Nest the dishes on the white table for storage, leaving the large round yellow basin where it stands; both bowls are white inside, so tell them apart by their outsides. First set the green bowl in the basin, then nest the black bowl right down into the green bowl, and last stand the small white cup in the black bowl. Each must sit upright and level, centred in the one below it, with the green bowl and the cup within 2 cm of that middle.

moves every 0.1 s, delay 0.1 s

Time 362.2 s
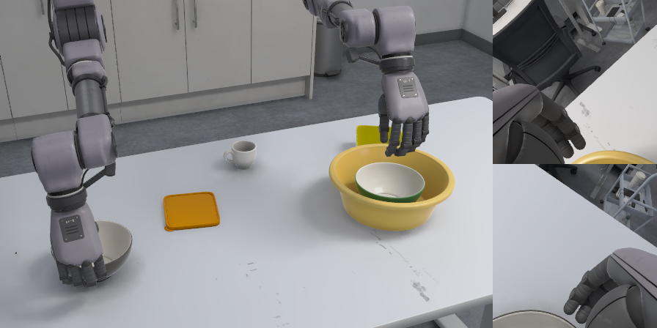C530 R431683476495592538532538413023t515528625i522566626m505566626r488566622l468567610e418599552 L568646527496598517478483596026t515473624i522433625m505432625r487433622l468432610e542597620

hold
hold
hold
Rt500504500i500496500m500496500r500496500l501496500
Rt500505500i499494500m500494500r500495500l501494500
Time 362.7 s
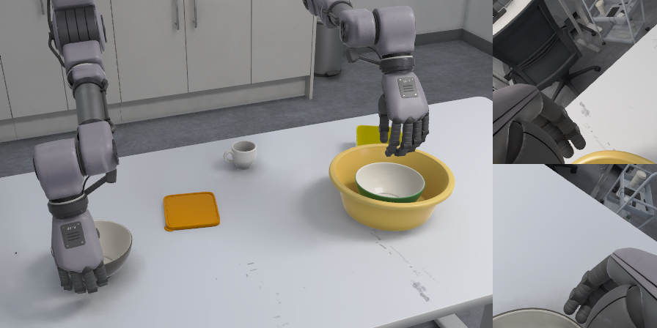C530 R431684476495592538532538413023t515528625i522566626m505566626r488566622l468567610e418599552 L568646527496598517478483596026t515473624i522433625m505432625r487433622l468432610e542597620

Rt500505500i499494500m500494500r500495500l501494500
Rt500505500i499494500m500494500r500495500l501494500
Rt500505500i499494500m500494500r500495500l501494500
Rt500505500i499494500m500494500r500495500l501494500
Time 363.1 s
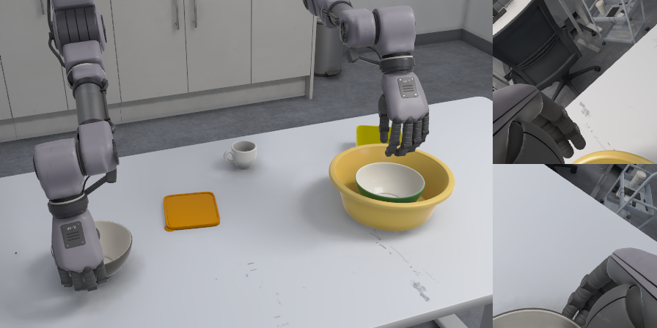C530 R431684476495592538532538413009t515534625i521558626m505558626r488559622l469559610e418599552 L568646527496598517478483596026t515473624i522433625m505432625r487433622l468432610e542597620

Rt500501499i500498499m500499499r501494500l501494500
Rt502514495i499493497m500497498r501494500
Rt503527488i499487494m500494496
Rt505535483i499482492m500491495
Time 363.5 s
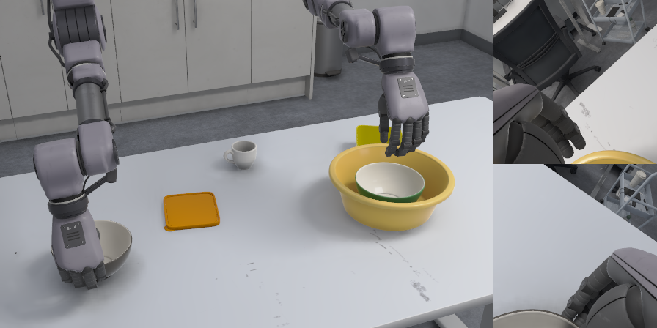C530 R431684477495592538532538413004t515536624i521556625m505556625r489552622l471553610e418599552 L568646527496598517478483596026t515473624i522433625m505432625r487433622l468432610e542597620

R500495499t505533484
R500487500m500489495r500499500l500499500
R500477500
R500469499502501501500r500499500
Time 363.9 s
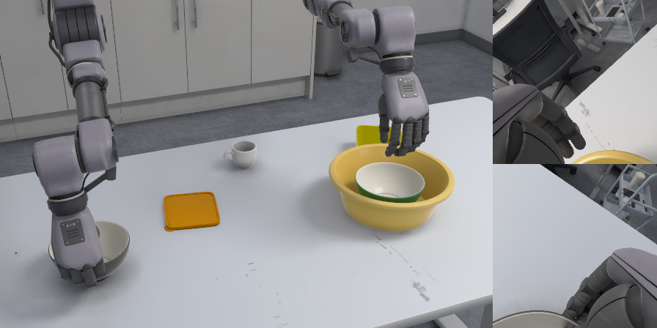C530 R431681477495592538532537413001t514539624i521554625m505557625r489551622l471552610e418599555 L568646527496598517478483596026t515473624i522433625m505432625r487433622l468432610e542597620

R500461498
R500455498503500501500
R500455499
R500456499503500500500
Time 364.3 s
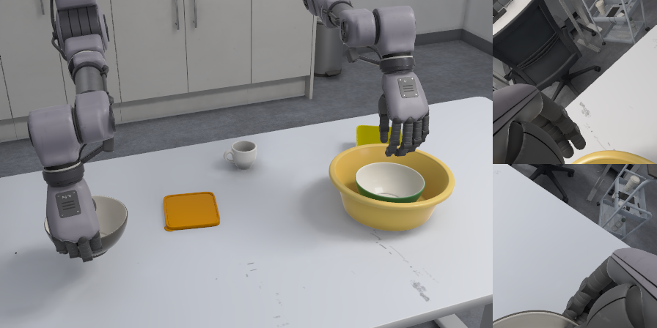C530 R431664477494592539531539413001t514539624i521553625m505556625r489550622l471551610e419600557 L568646527496598517478483596026t515473624i522433625m505432625r487433622l468432610e542597620

R500461499503500500500
R500467499
R500478499502500501500
hold
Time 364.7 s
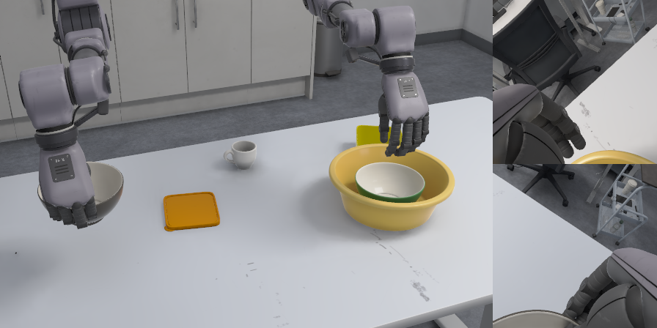C530 R431649476494591541531541414001t514539624i521554625m505557625r489550622l471551610e420600557 L568646527496598517478483596026t515473624i522433625m505432625r487433622l468432610e542597620

hold
hold
hold
B500501502
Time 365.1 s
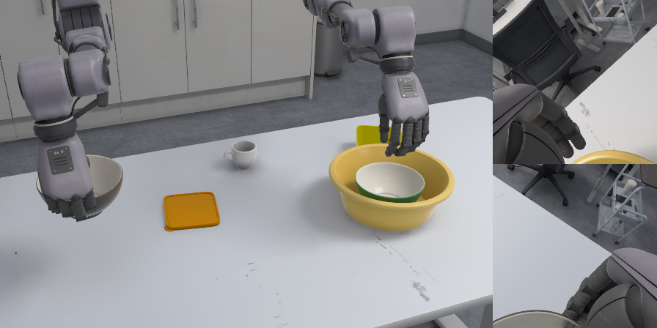C530 R431648476494591542531541414001t514539624i521554625m505557625r489550622l471551610e420599556 L568646527496598517478483596026t515473624i522433625m505432625r487433622l468432610e542597620

B500503508
B499505516
B498508525
B498511533
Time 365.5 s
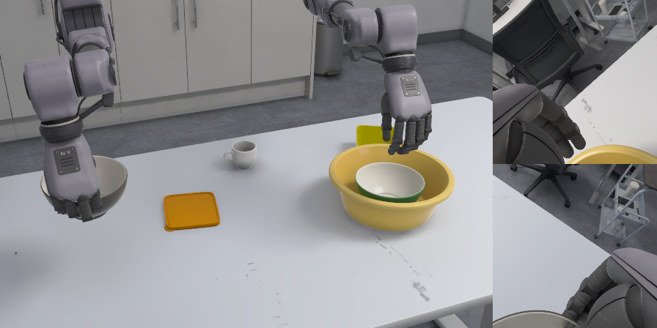C530 R437648476492591541534541415001t514539624i521554625m505557625r489550622l471551610e424599555 L571646531495598517475483595026t515473624i522433625m505432625r487433622l468432610e543597624

B497514542
R502499500501500500500 B496516549
B495519556
B495521562
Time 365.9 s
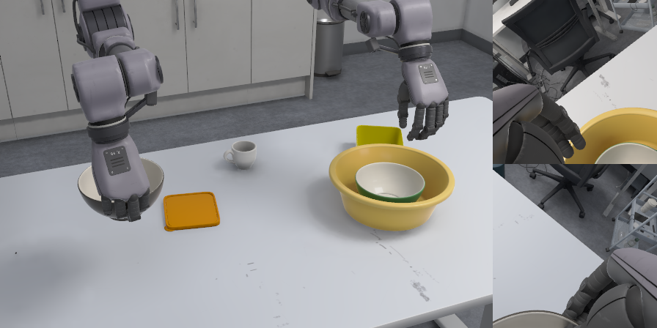C530 R459648477487591540544542421001t514539624i521553625m505557625r489550622l471551610e437599554 L585646549493598516462483591026t515473624i522433625m505432625r487433622l468432610e545597639

B495522566
B494524571
R499499500 B493525576
B493526579
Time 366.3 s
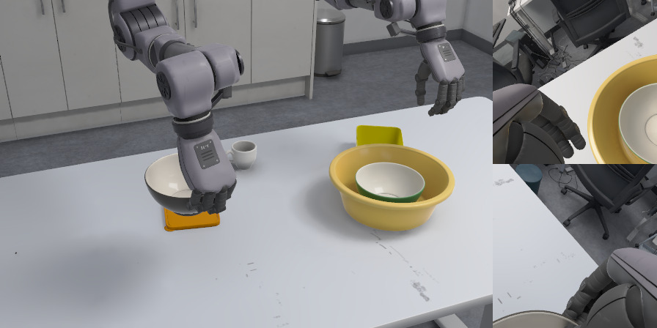C530 R493648485479591537560542431001t514539624i521554625m505557625r489550622l471551610e456599555 L602646581490598514445483581026t515473624i522433625m505432625r487433622l468432610e544597661

B493527582
B493527582
B493527583
B492528584
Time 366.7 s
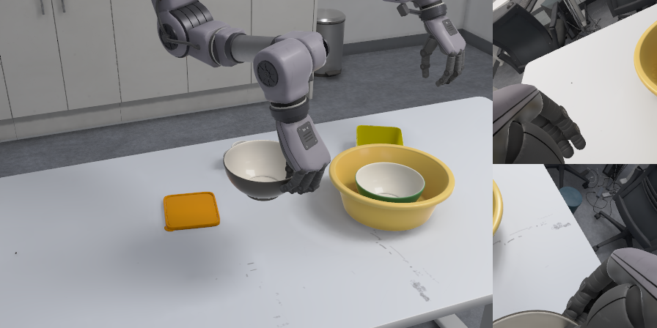C530 R529648502471591531574542448001t514539624i521554625m505557625r489550622l471551610e477599562 L612646622487599511427483566026t515473624i522433625m505432625r487433622l468432610e537597686

B493528583
B493526579
B493525577
B494524573
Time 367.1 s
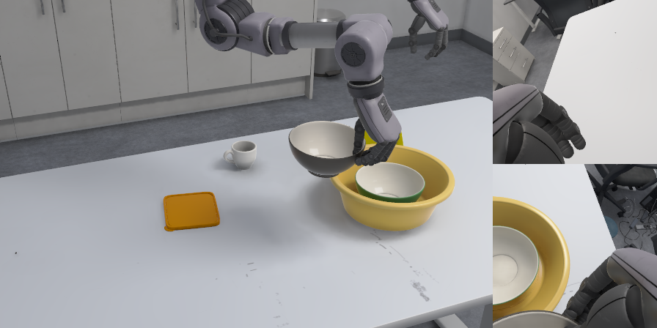C530 R561648528464591522585542468001t514539624i521554625m505557625r489550622l471551610e496599573 L612646664484599507413483546026t515473624i522433625m505432625r487433622l468432610e524597709

B495522567
B495520561
B495519556
B496517550
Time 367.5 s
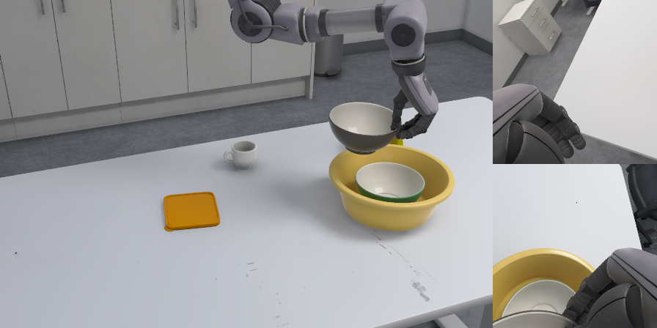C530 R582648554460591515590542485001t514539624i521554625m505557625r489550622l471551610e508599585 L605646698483599504406483528026t515473624i522433625m505432625r487433622l468432610e510597723

B497514542
B498511535
Rt507531484m500487494 L500500499 B498509527
B499506518
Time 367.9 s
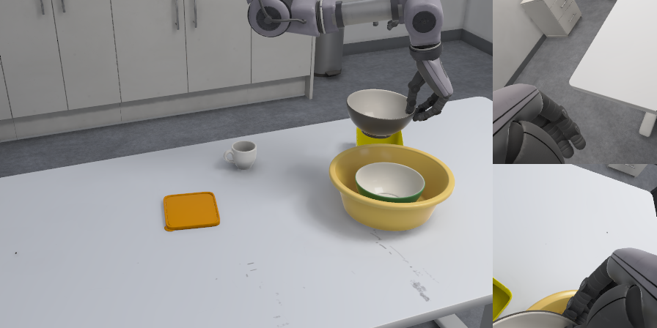C530 R591648572459591510591542496001t514539624i521554625m505557625r489550622l471551610e514599593 L597646717483598502403483516026t515473624i522433625m505432625r487433622l468432610e501597730

B499503509
hold
hold
hold
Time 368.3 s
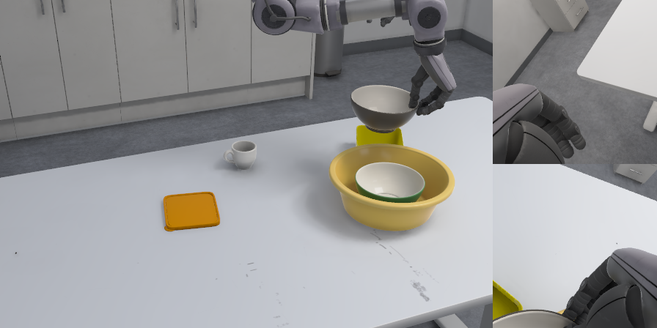C530 R593648576459591509591542498001t515539624i521554625m505556625r489550622l471551610e514599594 L595646721483598502403483514026t515473624i522433625m505432625r487433622l468432610e500597731

hold
hold
R500499498
R501499488500496501500
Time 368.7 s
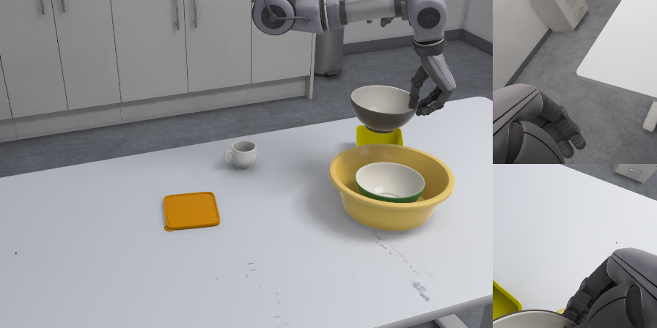C530 R593648575459591509591542498001t515539624i521554625m505556625r489550622l471551610e514599594 L595646721483598502403483514026t515473624i522433625m505432625r487433622l468432610e500597731

R502500476500491501500
R503502463500487501500
R503507458500486501500
R503519461500489501500
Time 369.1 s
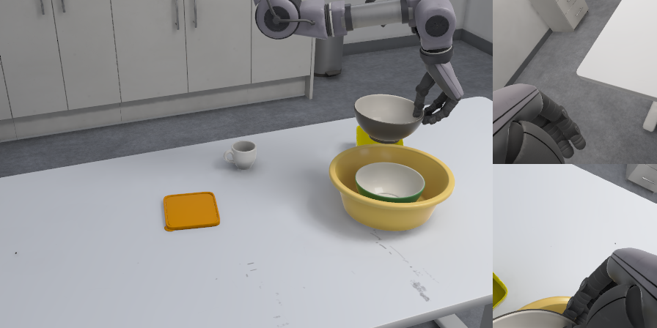C530 R594650562457590502590542513001t515539624i521553625m505556625r489550622l471551610e517598581 L595646721483598502403483514026t515473624i522433625m505432625r487433622l468432610e500597731

R502532469500492500500
R501543481501496498500
R500547492501498495500
R499539499502500490500
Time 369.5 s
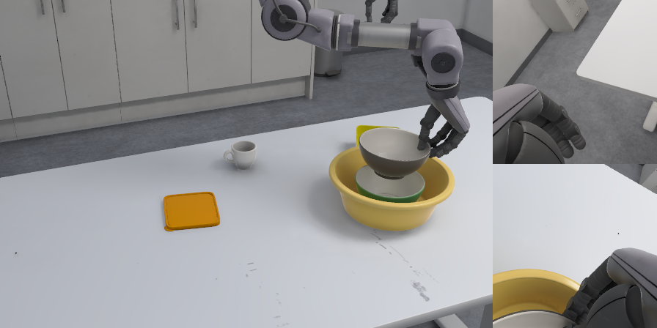C530 R594666552460592500590539521001t515539624i521553625m505556625r489550622l471551610e519596574 L596646721483598502403483514026t515473624i522433625m505432625r487433622l468432610e500597731

R498527501503500486500
R497516499502500486500
R498510499502501488500
R499507501502501491500
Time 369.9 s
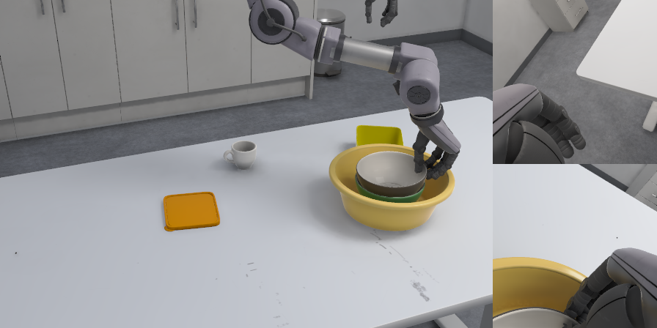C530 R594675552479598504595520522000t515540623i521553625m505556626r489550622l471551610e511599572 L595646721483598502403483514026t515473624i522433625m505432625r487433622l468432610e500597731

R499505501502500494500
hold
Rt505528485m500487493
hold
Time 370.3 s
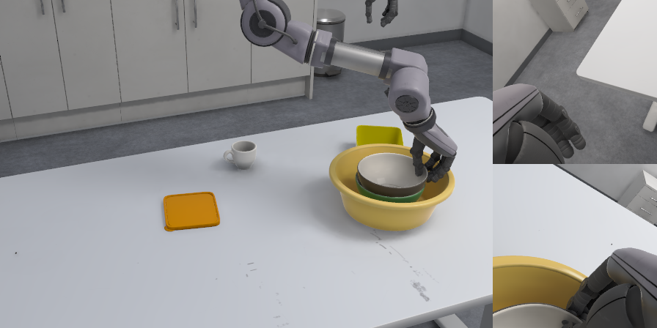C530 R594676552484599505596514522000t515541623i521554625m505556626r489549622l471551610e509599571 L596646721483598502403483514026t515473624i522433625m505432625r487433622l468432610e500597731

hold
R500501501500500499500t502515494i499492497m500493497
Rt500499500i500499500m500499500
R500500501500500500500i500501500m500501500l500501500
Rr500501500
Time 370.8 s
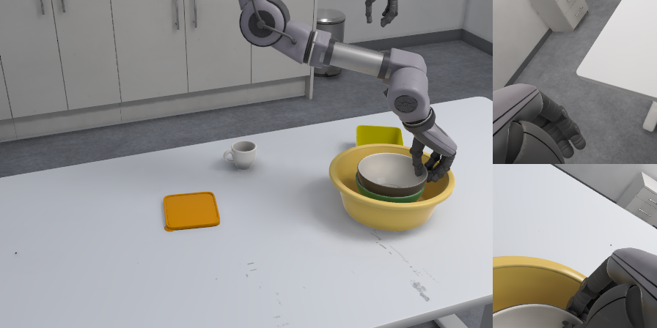C530 R594676552485599505597514522001t515539624i521554625m505556626r489550622l471552610e508599571 L596646721483598502403483514026t515473624i522433625m505432625r487433622l468432610e500597731

R501499500t500500499i500501500m500502500r500502500l500502500
Ri500502500m500502500r500502500l500502500
R501498500t500496500i501506500m500506500r500505500l499505500
R501497500t500490501i501509500m500508500r499507499l498511500
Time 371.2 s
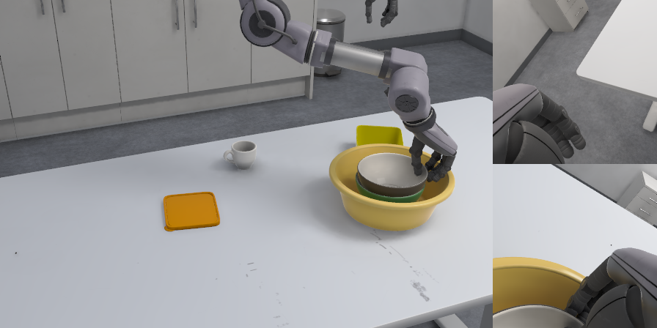C530 R595676553485599505597514522006t515537623i521557625m505559625r489552622l470554610e509599571 L595646721483598502403483514026t515473624i522433625m505432625r487433622l468432610e500597731

R501491500t500487501i501511500m500510500r499516500l497515500
R500483501500499500500t500488501i501511501m500510500r499513500l498511500
R498471502499496499500t500489501i501511501m500510500r499514500l498511500
R494464504499492498500t500489500i501511500m500510500r499511500l498511500
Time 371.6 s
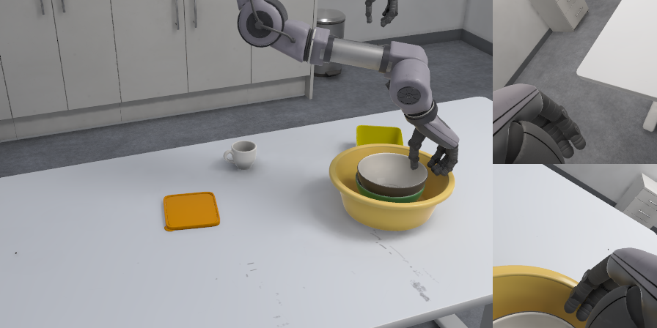C530 R595668553486599504596513524034t515523624i523571626m505572626r487569621l467570610e506600571 L596646721483598502403483514026t515473624i522433625m505432625r487433622l468432610e500597731

R483469508499487498500t500489500i501511500m500510500r499512500l497513500
R473480511498484497500t500489500i501511500m500511500r499513500l498512500
R464490514498482496500t500489500i501511500m500511500r499513500
R460496516498482496500t500489500i501511500m500511500r499512500l498509498
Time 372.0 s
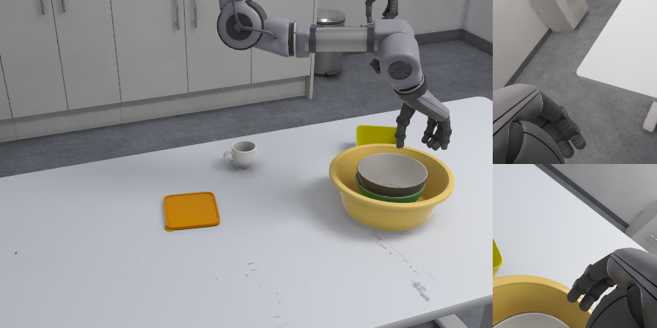C530 R585659557490600498589510545062t515509625i524585626m505586626r486585622l464586610e492601569 L596646721483598502403483514026t515473624i522433625m505432625r487433622l468432610e500597731

R458499516498482496500t500491500i501509500m500508500r499509500
R456500516498481497500t500494500l499506498
R457501516498482497500
R457501516498482496500
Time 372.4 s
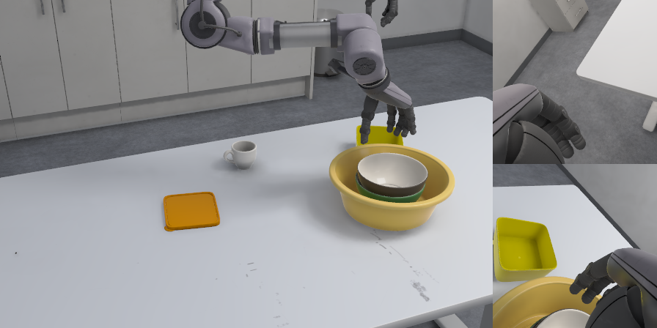C530 R566658564497600492574507567079t515499625i525594626m505594626r485594622l462593608e474599569 L596646721483598502403483514026t515473624i522433625m505432625r487433622l468432610e500597731

R457500516498482496500
R458500516498482497500
R458501516498482497500
R457501516498482496500
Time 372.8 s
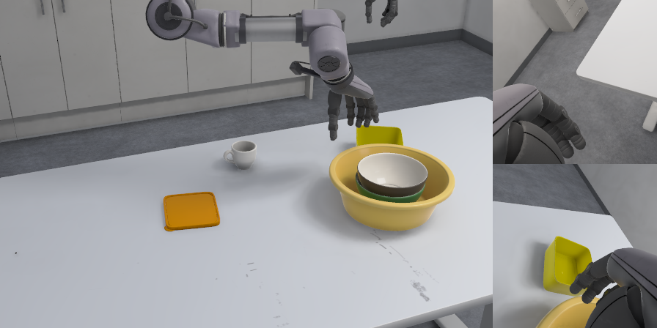C530 R548658571506599489554506584080t515499625i525594626m505594626r485594622l462593607e458594569 L596646721483598502403483514026t515473624i522433625m505432625r487433622l468432610e500597731

R456500516498482496500
R457500516498482497500
R457501516498482497500
R458501515498482496500
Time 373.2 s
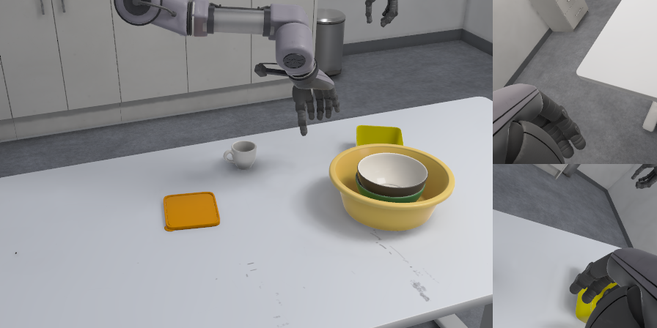C530 R530658578515598488530507595080t515499625i525594626m505594626r485594622l462594607e443586571 L595646721483598502403483514026t515473624i522433625m505432625r487433622l468432610e500597731

R457500515498482496500
R457501516498482496500
R458505516498482496500
R459510515498482497500
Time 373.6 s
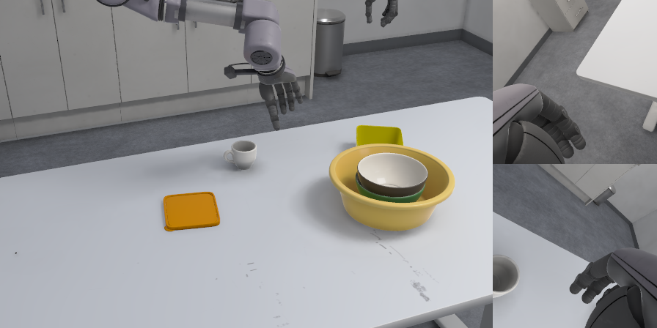C530 R512659584524597490504509599080t515499625i525594626m505594626r485594622l462594607e430578577 L596646721483598502403483514026t515473624i522433625m505432625r487433622l468432610e500597731

R465517513498483497500
R470524511498484497500
R478527508498487497500
R486524505499491498500
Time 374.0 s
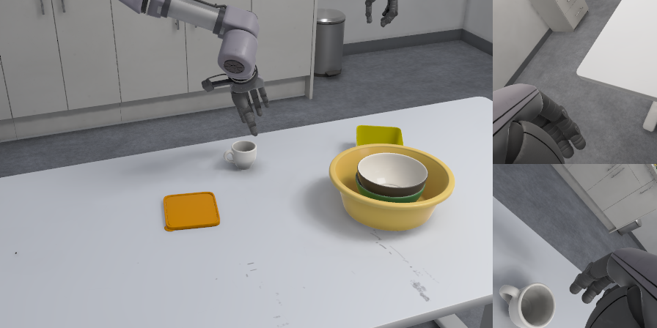C530 R499668589531595493482513598080t515499625i525594626m505594626r485594622l462594607e427575585 L595646721483598502403483514026t515473624i522433625m505432625r487433622l468432610e500597731

R493515502499495499500
R498505501
hold
hold
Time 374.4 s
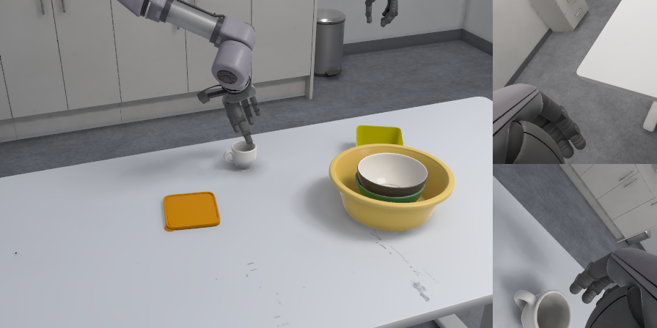C530 R497672590532595494478514597080t515499625i525594626m505594626r485594622l462593607e428576587 L595646721483598502403483514026t515473624i522433625m505432625r487433622l468432610e500597731

R500505503503500501500t500501500r500499500l500499500
R499511508507500502500t500502500
R499517510508501502500t500510501i500496501m500497500
R498520509508501502500t500500499i500499500m500499500
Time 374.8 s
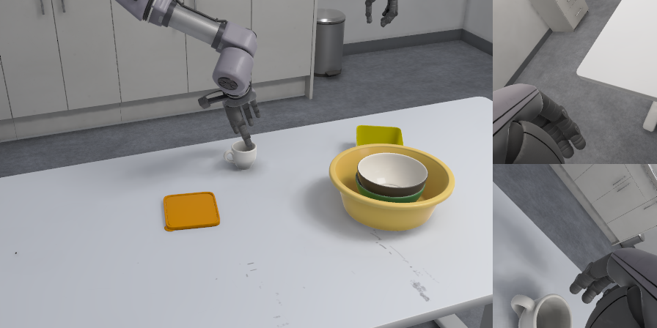C530 R497676593530595501478506597076t515502625i525594626m505593626r485593622l462592607e430579586 L596646721483598502403483514026t515473624i522433625m505432625r487433622l468432610e500597731

R498522507506500502500t500505500i500498500m500498500
R499522504t500495499i500501499m500501499l500498501
R500519502501500500500m500501500
R500515501t500496500l500499501
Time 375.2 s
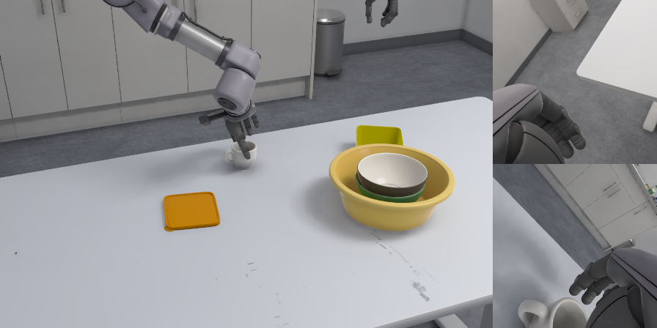C530 R497686595528596506478500598076t515502624i525593626m505593625r485593622l463591608e436583586 L596646721483598502403483514026t515473624i522433625m505432625r487433622l468432610e500597731

R500508499l500501500
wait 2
Rt500502500i500498500m500499500r500498500l500498501
Rt500505500i499495500m500495500r500495500l501496501
Ri499495500r500495500l501496501
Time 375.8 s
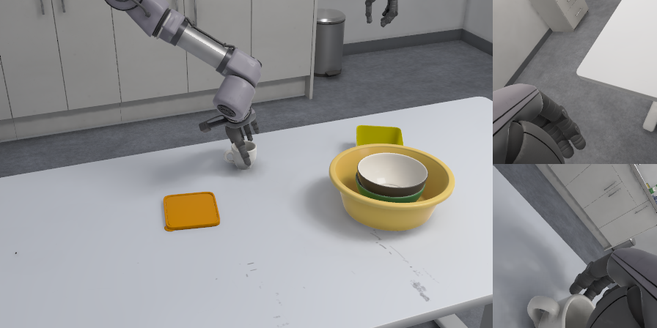C530 R497688595529596506478500598074t515502624i525591625m505592626r485591622l463590609e437584586 L596646721483598502403483514026t515473624i522433625m505432625r487433622l468432610e500597731

Rt500504500i499495500m500495500r500495500l501496501
Rt500504500i499495500m500495500r500495500l501494500
Rt500504500i500495500m500495500r500495500
Rt500504500i500495500m500495500r500495500l501496500
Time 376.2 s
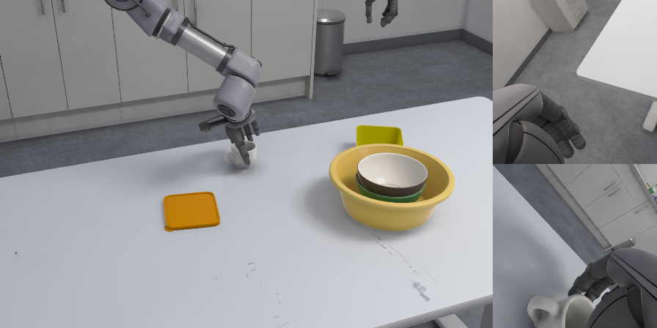C530 R497688595529596506478500598062t515507624i524584625m505585626r486584622l465582609e437584586 L596646721483598502403483514026t515473624i522433625m505432625r487433622l468432610e500597731

Rt500504500i500495500m500495500r500495500l501495500
Rt500504500i500495500m500495500r500495500l501495500
Rt500504500i500495500m500495500r500495500l501496500
Rt500505500i500498500m500499500r500495500
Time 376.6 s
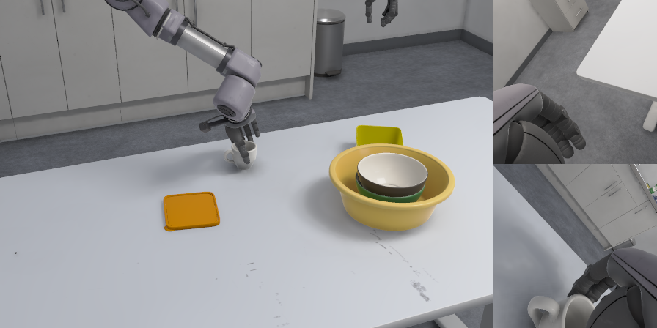C530 R497688595529596506478500598055t515510624i523579625m505580626r486578622l466577609e437584586 L596646721483598502403483514026t515473624i522433625m505432625r487433622l468432610e500597731

Rt501517498i500493499m500497499
Rt502528495i499488498m500494498l500499500
Rt502529495i499485498m500492498
R500498500t503529494i499482497m500488497r500499500l500499500
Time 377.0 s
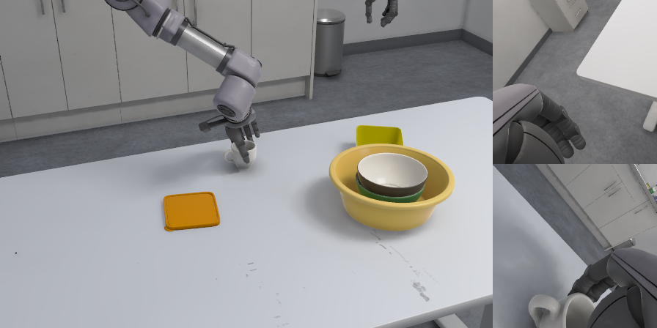C530 R496688595529596506478500598052t514513624i523580625m505581626r487575622l466576609e437584586 L596646721483598502403483514026t515473624i522433625m505432625r487433622l468432610e500597731

R501491500500501500500r500497500l501497500
R502481499500502500500
R503471498500503500500i498481497
R504463497500504500500m500488498r500496499
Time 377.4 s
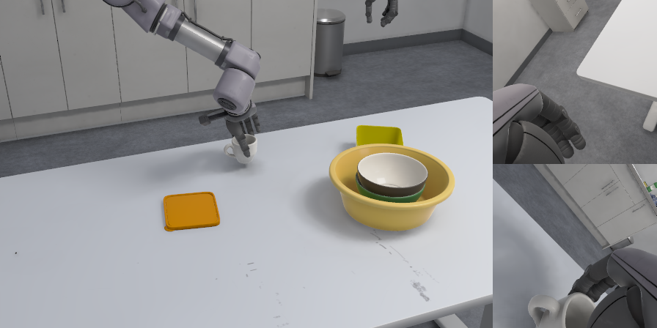C530 R497680595529596505481500598052t514513624i523580625m505581625r487573622l467573609e433581584 L596646721483598502403483514026t515473624i522433625m505432625r487433622l468432610e500597731

R507457496500506500500
R511453494501508500500
R521457489501510500500
R530465484500512500500
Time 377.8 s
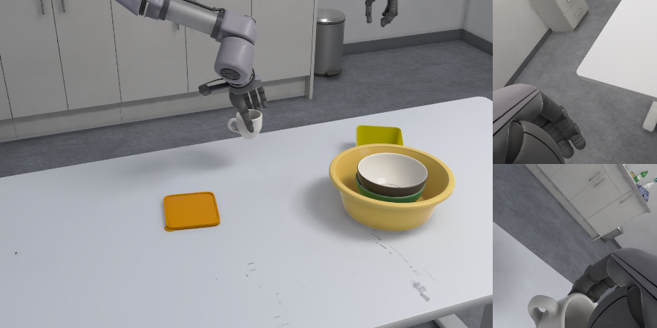C530 R502661592529596503492500600052t515513624i523579625m505580625r487572621l467573609e426573577 L595646721483598502403483514026t515473624i522433625m505432625r487433622l468432610e500597731

R539477480500514500500
R544489477500515499500
R546496475500516499500
R545499475500515500500
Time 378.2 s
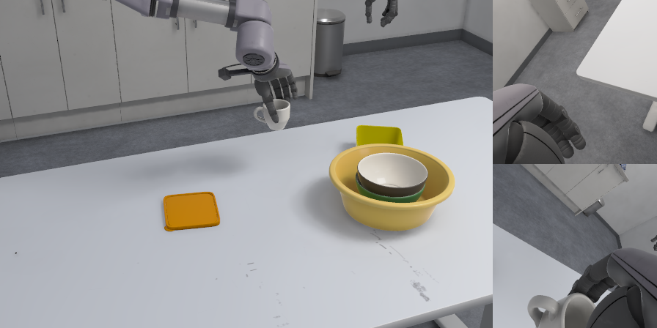C530 R520655582529596496514500599052t515513624i523579625m505580625r487572621l467573609e433576564 L596646721483598502403483514026t515473624i522433625m505432625r487433622l468432610e500597731

R545500476500515500500
R546500476500515499500
R546500475499515499500
R545500475499515500500
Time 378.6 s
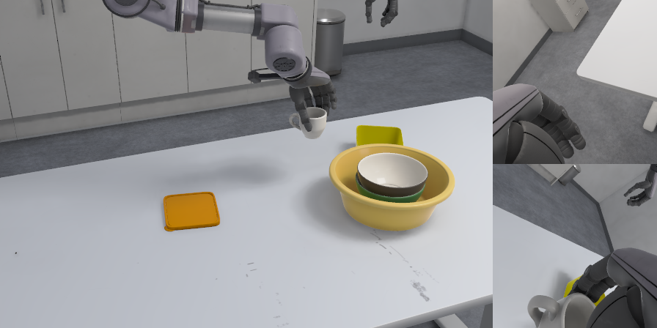C530 R540655571527596490536499593052t515513624i523579625m505580625r487572621l467573609e445584559 L595646721483598502403483514026t515473624i522433625m505432625r487433622l468432610e500597731

R545499476500515500500
R546500476500515500500
R545501476499515500500
R545503476499516499500
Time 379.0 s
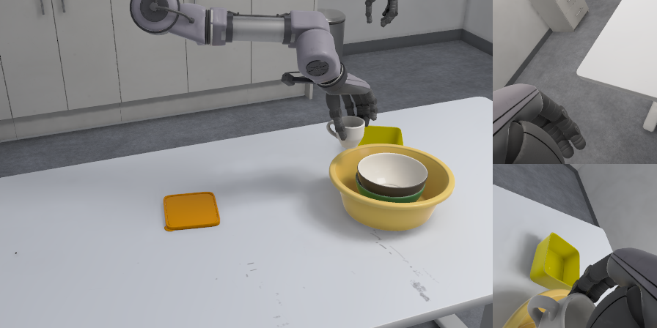C530 R559655560524596485555500583052t515513624i523579625m505580625r487572621l467573609e459591559 L595646721483598502403483514026t515473624i522433625m505432625r487433622l468432610e500597731

R541507478499515499500
R535511481499513500500
R526514487499510500500
R517514492500508500500
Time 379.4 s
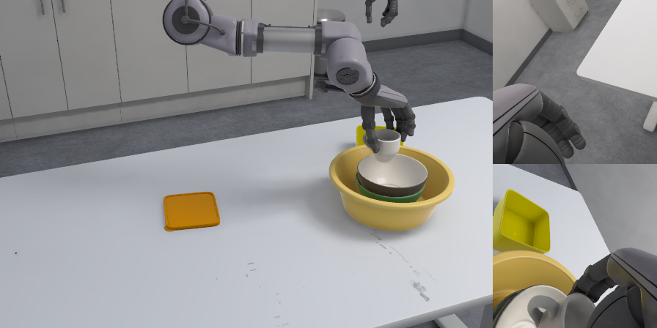C530 R575660552520596480570500571052t515513624i523579625m505580625r487572621l467573609e473597563 L596646721483598502402483514026t515473624i522433625m505432625r487433622l468432610e500597731

R508510496
hold
R500500499499500499500
hold
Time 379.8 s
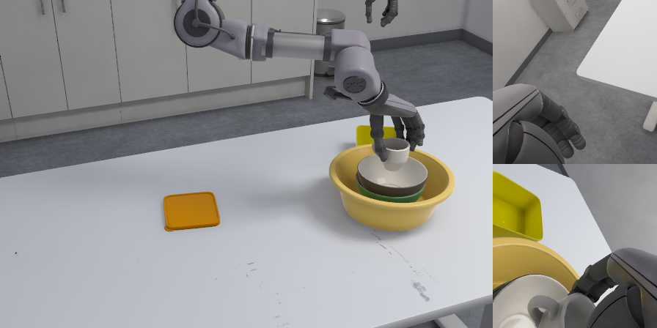C530 R577662551520596479573499568052t515513624i523579625m505580625r487572621l467573609e476598564 L595646721483598502403483514026t515473624i522433625m505432625r487433622l468432610e500597731

hold
R501512500
R502525499499500500500
R502531500
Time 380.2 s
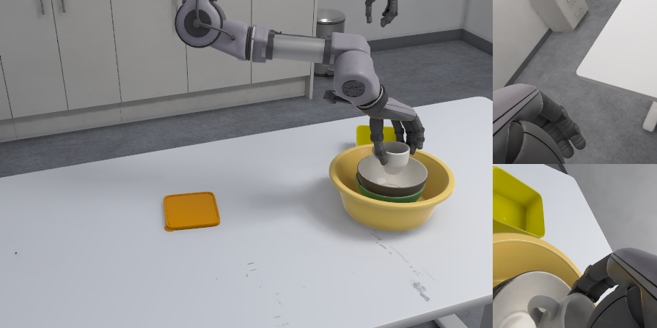C530 R577667550520596479573500568052t515513624i523579625m505580625r487572621l467573609e478599566 L595646721483598502403483514026t515473624i522433625m505432625r487433622l468432610e500597731

R501529500
R500524500
R500517500
R500508500
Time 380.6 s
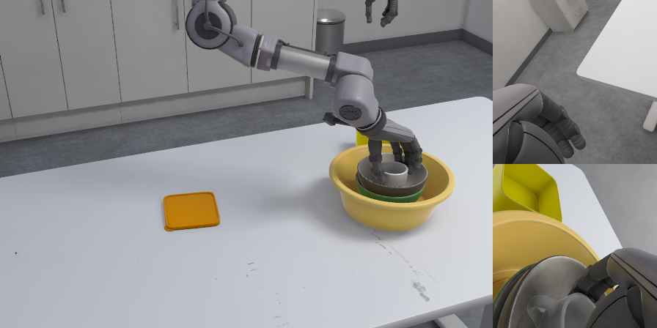C530 R577678551520596478573500568052t515513624i523579625m505580625r487572621l467573609e482600568 L595646721483598502403483514026t515473624i522433625m505432625r487433622l468432610e500597731

hold
hold
R500501500
hold
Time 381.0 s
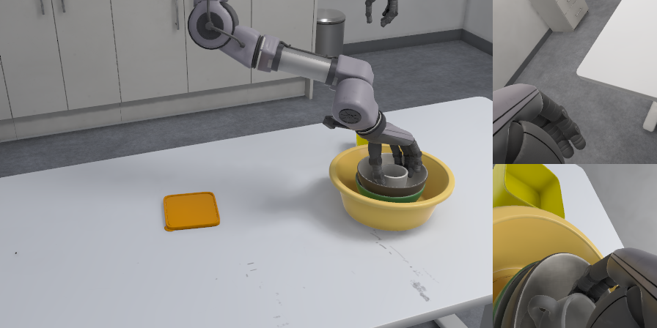C530 R578678550520595478573500568052t515513624i523579625m505580625r487572621l467573609e482600568 L596646721483598502403483514026t515473624i522433625m505432625r487433622l468432610e500597731

Rt503523496i499487498m500492498r500499500
Rt501508500i500496500m500497500
Rt500499500i500501500m500501500r500501500
Rl500501500
